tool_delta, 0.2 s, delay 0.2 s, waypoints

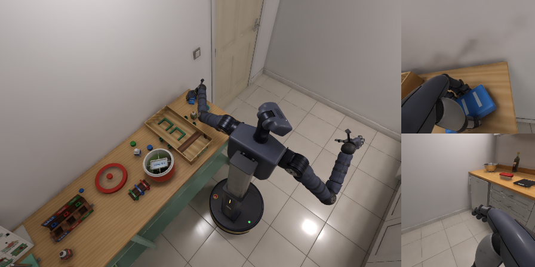R 931 1267 756, 6 74 67, 99 -12 5, 96, tips 15 -26 115, 21 120 115, 4 120 117, -12 120 113, -28 117 92. L -145 1474 1369, 4 98 17, 98 0 -22, 51, tips 18 -21 127, 24 -88 128, 2 -87 130, -17 -85 124, -30 -96 107. Base. Camera 1501, -4 84 55, 100 5 0

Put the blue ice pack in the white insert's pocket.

R500500500500500500500t500500500i500500501m500500500r499500501l500500500 L499500501500500500486t497483497i500505500m501506500r500506500l502500500 B500500500
